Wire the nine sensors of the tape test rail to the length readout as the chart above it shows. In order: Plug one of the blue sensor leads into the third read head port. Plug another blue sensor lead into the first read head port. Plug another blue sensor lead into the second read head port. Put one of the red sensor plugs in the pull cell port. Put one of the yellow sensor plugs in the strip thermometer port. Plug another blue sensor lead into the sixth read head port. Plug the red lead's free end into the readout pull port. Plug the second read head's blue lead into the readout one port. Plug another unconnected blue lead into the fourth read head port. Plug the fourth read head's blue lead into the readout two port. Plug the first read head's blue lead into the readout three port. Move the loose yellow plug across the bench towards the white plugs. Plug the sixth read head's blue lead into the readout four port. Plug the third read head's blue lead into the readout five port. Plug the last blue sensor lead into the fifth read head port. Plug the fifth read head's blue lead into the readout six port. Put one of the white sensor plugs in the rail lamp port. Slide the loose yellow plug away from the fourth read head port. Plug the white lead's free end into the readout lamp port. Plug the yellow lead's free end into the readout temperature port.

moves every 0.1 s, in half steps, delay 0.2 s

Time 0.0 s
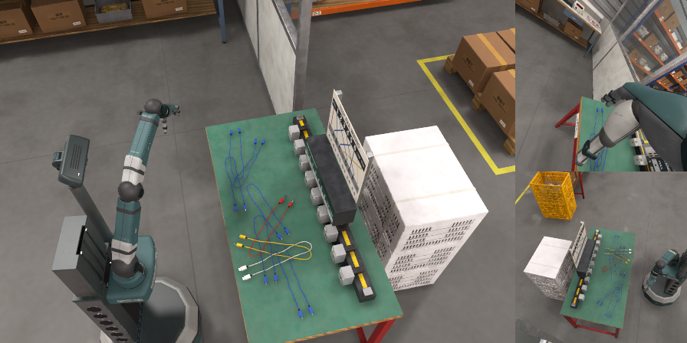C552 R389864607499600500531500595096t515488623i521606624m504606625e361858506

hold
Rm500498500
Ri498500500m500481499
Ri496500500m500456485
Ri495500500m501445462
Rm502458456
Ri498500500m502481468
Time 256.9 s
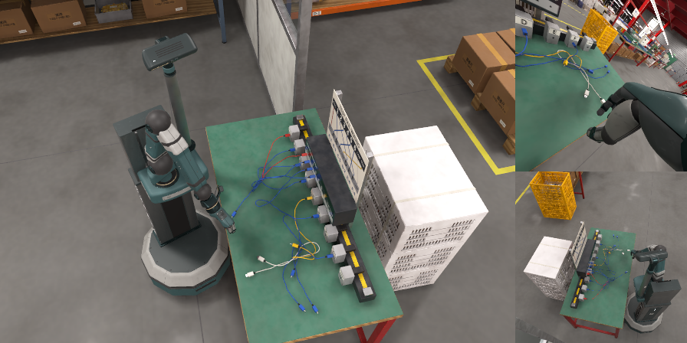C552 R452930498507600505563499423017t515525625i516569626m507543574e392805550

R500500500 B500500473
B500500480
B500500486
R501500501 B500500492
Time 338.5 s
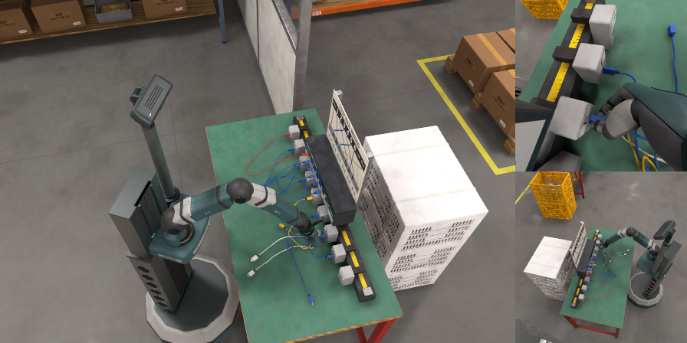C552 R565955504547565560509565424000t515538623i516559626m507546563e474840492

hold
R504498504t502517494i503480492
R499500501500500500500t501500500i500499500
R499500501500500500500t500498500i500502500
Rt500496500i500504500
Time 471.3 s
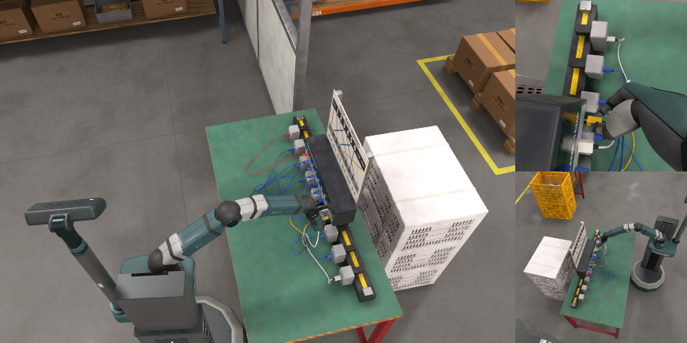C552 R565927511545561565493575435002t514535624i517557626m506545563e463842467

R507500502t506536482i507464479
R511500503
R513498505
R514498506
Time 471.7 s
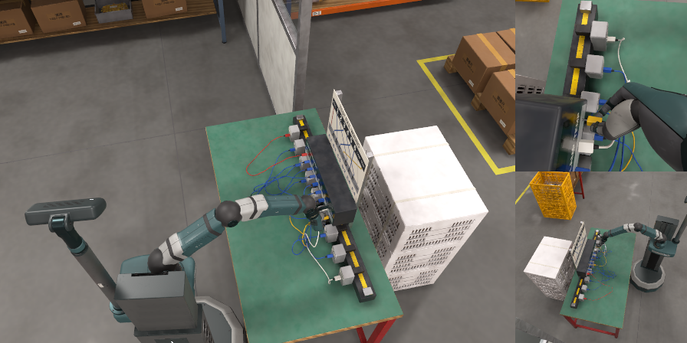C552 R566927511545561565493575435001t513535624i516557626m506545563e464843467

R515498507
R517498509500498497500
R518496510
R518498510
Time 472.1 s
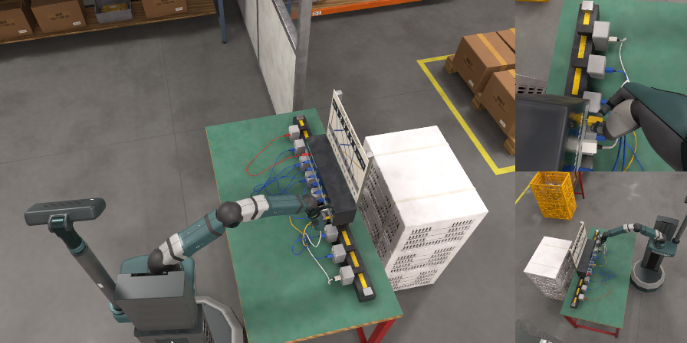C552 R568926512545561565493575434000t512537623i516558626m506545563e465845468

R513498510
hold
Rt510533484
hold
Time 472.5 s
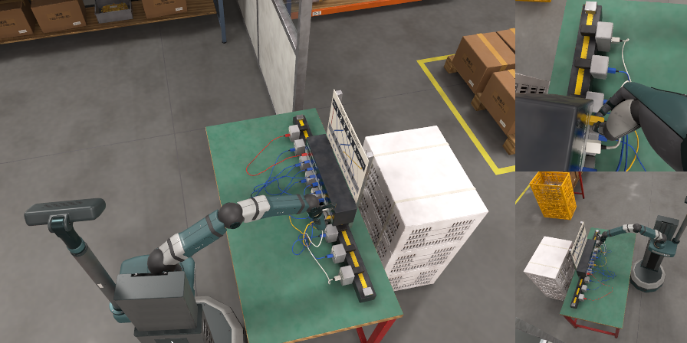C552 R569926512545561565493575434000t511537623i516559626m506546563e466846468

hold
hold
R506500503t506517494i504479492
R500500500t500499500i500499500
R500500500t500498500i499502500
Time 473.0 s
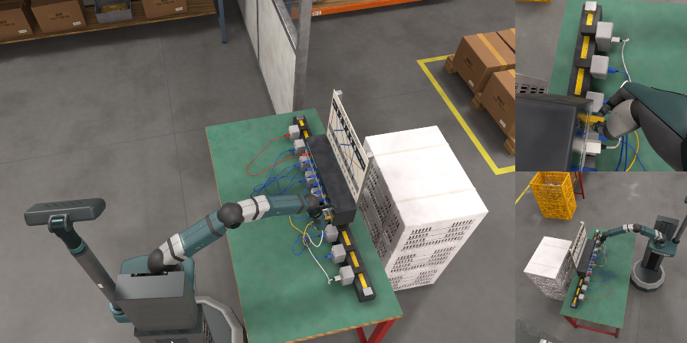C552 R569926512545561565493575434000t511537623i516559626m506546563e466846468

R503500500500502500500t499496499i498504499
R501500501t501491500i499509499m500500502
R499498499t502490501i499508499m500498507
R490488490t503494501i499505499m500499504
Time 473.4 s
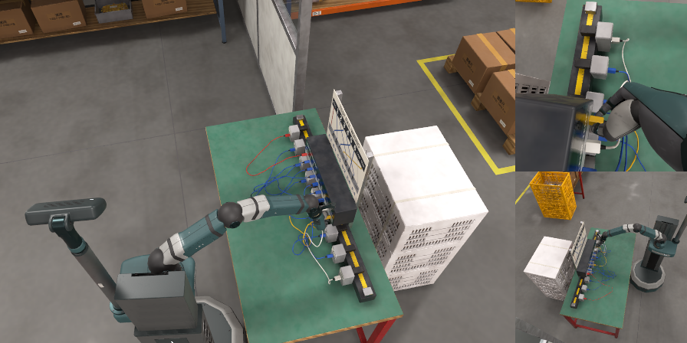C552 R569926512546561565493575435005t511534623i516562626m506546563e465846468

R482476478500502500500i500500499m500499507
R472460471i500498500m500500505
R464450468500502500500m500500505
R464450474500502500500
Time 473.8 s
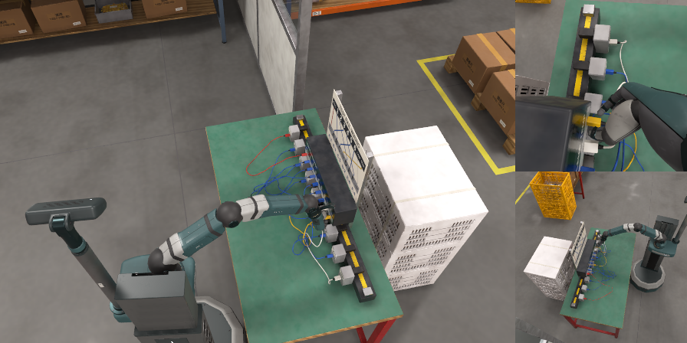C552 R566922508546561565493575435015t514526624i515568625m506544571e462839465

R469456480m500500502
R479470487
R487482493
R493490496
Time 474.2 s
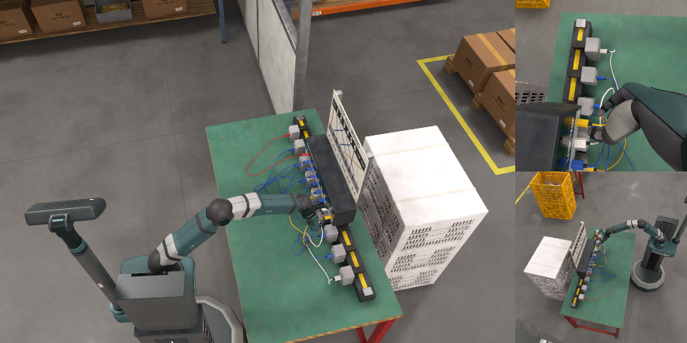C552 R559913503547560564492575435014t514526624i515567625m506544574e455830462

R496494498
hold
hold
hold
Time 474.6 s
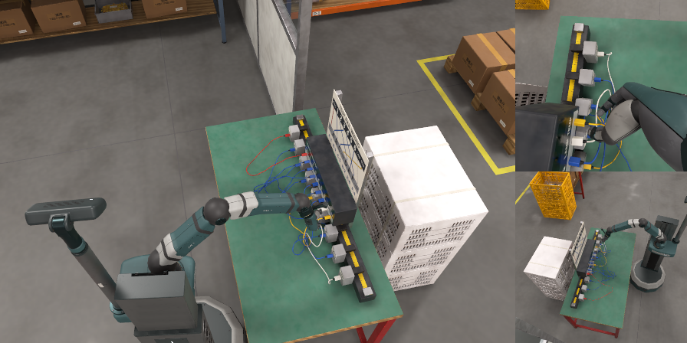C552 R558911503547561564492575435014t514526624i515567625m507544574e454828461

R479490495t501490500i500511500
R456478492
R432462487
R418456484500498500500t500496500
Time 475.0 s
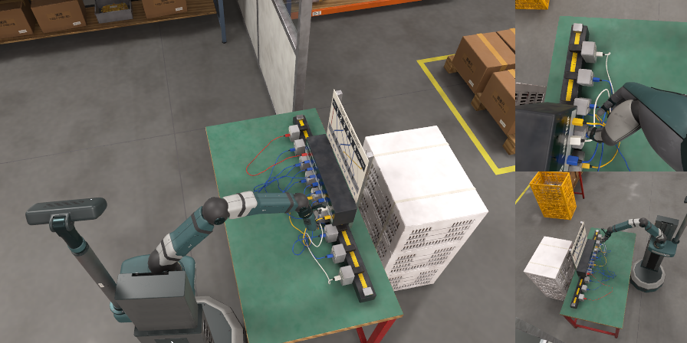C552 R554909502547560564492575435025t515520624i515575626m506544574e451825460

R411452483
R411452483
R422458486499498501500
R437468489499496501500
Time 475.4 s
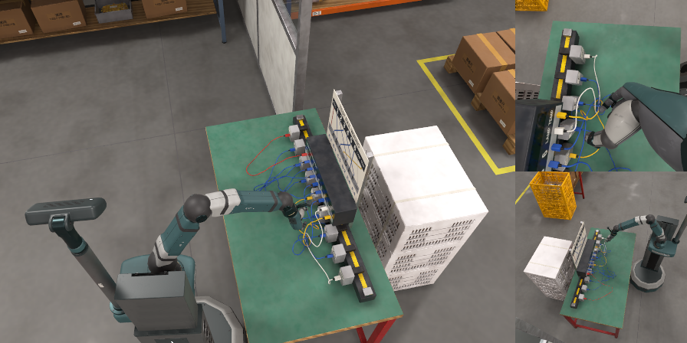C552 R534898498547560565493576435030t515516624i515578625m506544574e434813455

R456478492
R470484495
R484492498
R493496501
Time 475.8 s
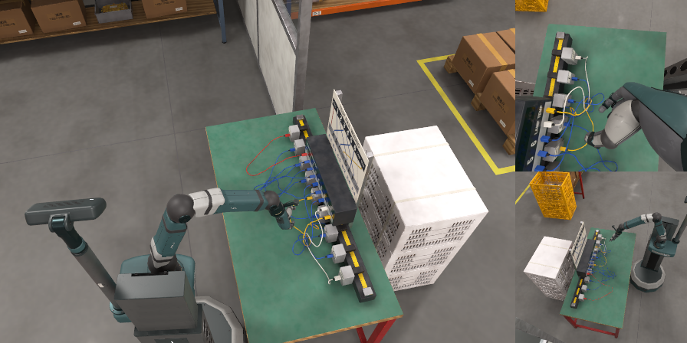C552 R526894496546560565494576435030t515516624i515578625m506544574e425808452

hold
hold
hold
hold
hold
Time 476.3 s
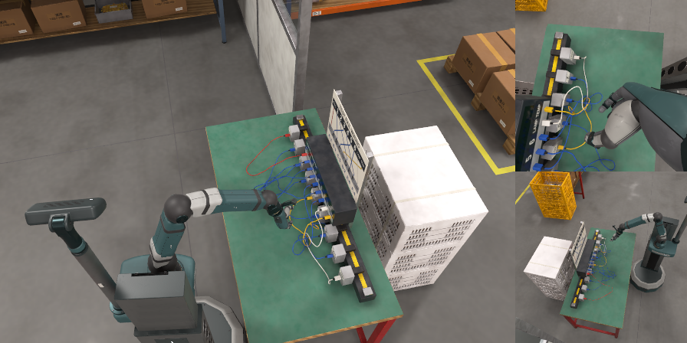C552 R525894496545560565494575435030t515516624i515578625m506544574e424807451

hold
hold
hold
hold
R499500499
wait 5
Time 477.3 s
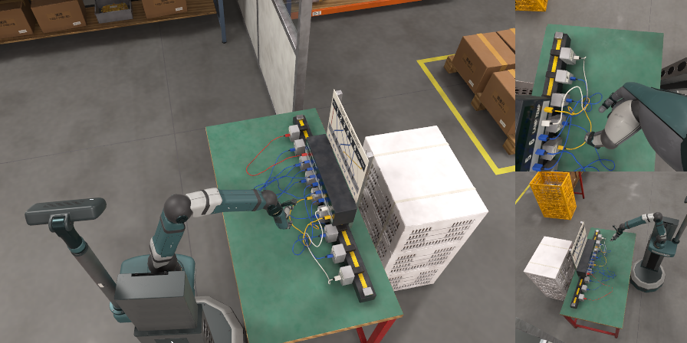C552 R525894496545560565494575435030t515516624i515578625m506544574e424807451

hold
hold
hold
hold
